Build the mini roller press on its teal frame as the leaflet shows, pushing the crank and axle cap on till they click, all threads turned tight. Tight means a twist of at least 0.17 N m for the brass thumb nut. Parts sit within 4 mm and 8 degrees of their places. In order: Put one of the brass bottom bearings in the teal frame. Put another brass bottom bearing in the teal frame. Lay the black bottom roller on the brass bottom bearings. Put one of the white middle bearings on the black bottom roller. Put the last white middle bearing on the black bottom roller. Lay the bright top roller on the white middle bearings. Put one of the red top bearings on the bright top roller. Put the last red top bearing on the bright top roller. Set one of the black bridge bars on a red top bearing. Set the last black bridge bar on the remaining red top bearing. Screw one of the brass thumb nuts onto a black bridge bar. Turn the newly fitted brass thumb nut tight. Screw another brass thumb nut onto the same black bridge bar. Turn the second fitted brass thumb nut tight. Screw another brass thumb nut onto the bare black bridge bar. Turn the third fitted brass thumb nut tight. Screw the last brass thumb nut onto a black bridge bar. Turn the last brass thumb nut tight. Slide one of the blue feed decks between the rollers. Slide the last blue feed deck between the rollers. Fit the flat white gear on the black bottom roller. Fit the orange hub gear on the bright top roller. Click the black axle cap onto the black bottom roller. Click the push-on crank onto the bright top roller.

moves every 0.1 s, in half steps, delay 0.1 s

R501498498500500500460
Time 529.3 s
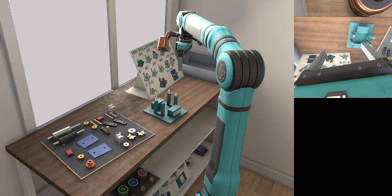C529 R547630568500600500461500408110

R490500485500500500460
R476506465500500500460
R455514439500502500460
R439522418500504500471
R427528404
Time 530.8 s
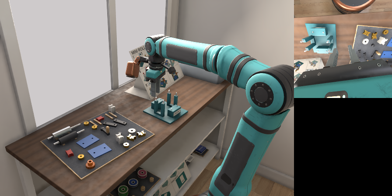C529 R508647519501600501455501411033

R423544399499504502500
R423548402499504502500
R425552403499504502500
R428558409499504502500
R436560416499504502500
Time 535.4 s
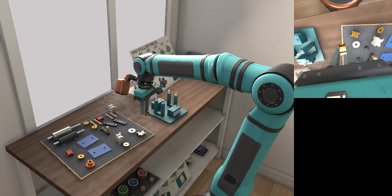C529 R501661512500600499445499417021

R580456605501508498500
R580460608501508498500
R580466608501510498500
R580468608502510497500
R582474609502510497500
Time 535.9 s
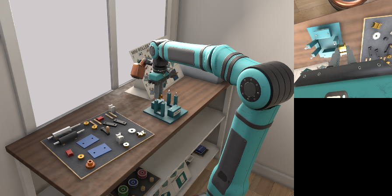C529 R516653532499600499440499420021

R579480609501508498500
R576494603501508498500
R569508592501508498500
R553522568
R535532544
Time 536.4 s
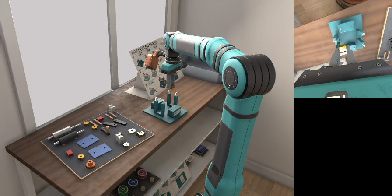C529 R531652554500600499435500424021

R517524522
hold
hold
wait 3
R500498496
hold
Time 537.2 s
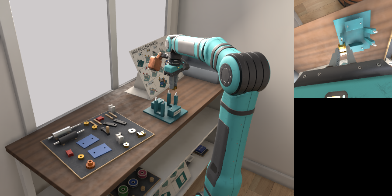C529 R534656559501600500434500425021

hold
hold
R501514498
R499528497
R499536497
R499530497
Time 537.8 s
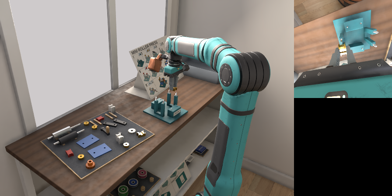C529 R534658559501600500434500425021

R501522498
R501522498
R501526498
R501532498
R499542497
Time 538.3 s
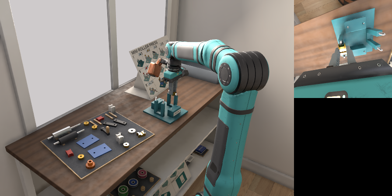C529 R534664559501600500434501425021

R500550496
R499554497
R501552498
R501546498
R502534497
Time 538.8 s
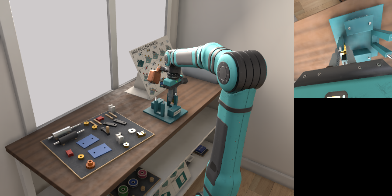C529 R534675559501600500434501425021

R500518496
hold
R499498497
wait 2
R499500497500500500510
R499500497500500500508
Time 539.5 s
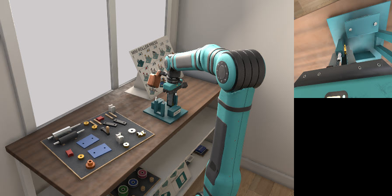C529 R534680559501600500434501425021

hold
hold
R501484498
R501462498
R501440498
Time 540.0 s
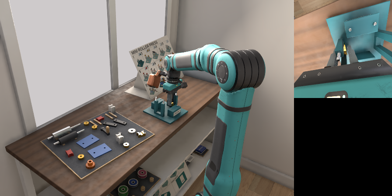C529 R534679559501600500434501425029

R501426498
R501422498
R501420498
R493424484500494500504
R482434464500484500500
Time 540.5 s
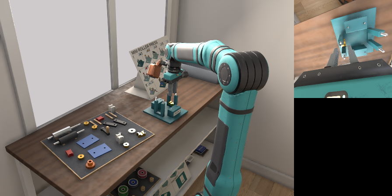C529 R534662558501600500435501424033

R461448435500468500500
R444464406500454500500
R431478385499444502500
R423488374499438502500
R421500370499434502500
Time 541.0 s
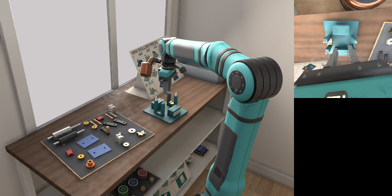C529 R524655542501600501458501409033

R419508369499432502500
R420518367499432502500
R420526367499434502500
R423536371499434502500
R426546377497436501500
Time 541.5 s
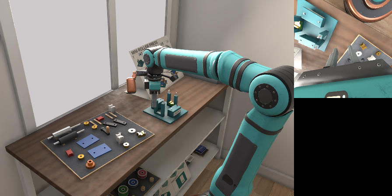C529 R507658514501600501507501400033

R436556392497440501500
R447564413496446502500
R462562438496460502500
R477558461
R489544480499492502500
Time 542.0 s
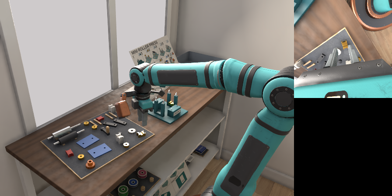C529 R495671495501600501545500411033

R496524491
hold
hold
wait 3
R502498501
hold
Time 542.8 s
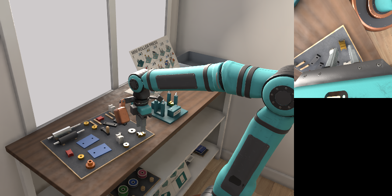C529 R494675493500600500546500411033

hold
hold
R500512500
R500526500500502500500
R501534498
R503532499
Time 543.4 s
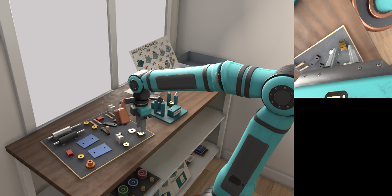C529 R494677493500600500546500411033

R503528499
R503526499
R501516498
hold
hold
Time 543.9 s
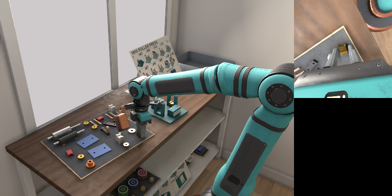C529 R494684493500600500545500411033

R501500498500500500467
hold
hold
hold
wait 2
R502478504500502500500
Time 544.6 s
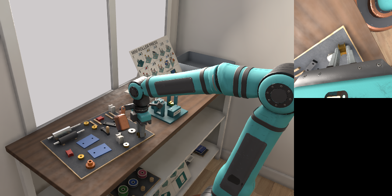C529 R494684493500600500545500411021

R506456510500508500500
R517434531500526500500
R528424551500548500500
R541420575500568500500
R549420594501580498500
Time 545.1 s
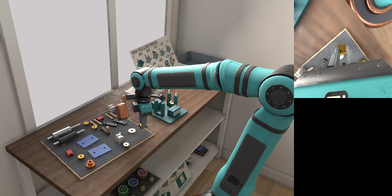C529 R496673499500600500529500404021

R556422605501586498500
R558426611501586498500
R560434612503586499500
R558444611503582499500
R554462601502574497500
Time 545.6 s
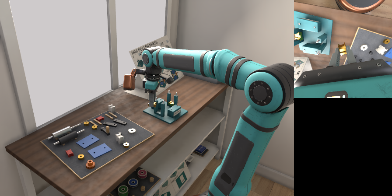C529 R508658522499600499467499406021

R547478590502564497500
R536502565501544498500
R524518542503526499500
R514518520
hold
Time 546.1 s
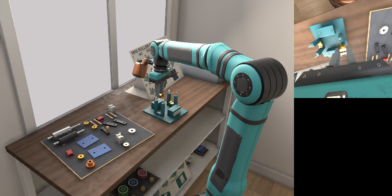C529 R516657537500600500435500424021

hold
R501498498500500500500
hold
R501500498
R501512498
R501526498
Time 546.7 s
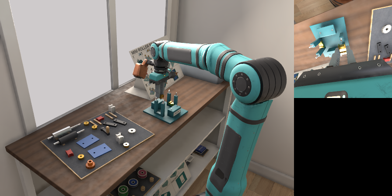C529 R516657538500600500435500424021

R501532498
R503530499
R503526499
R501528498
R501540498
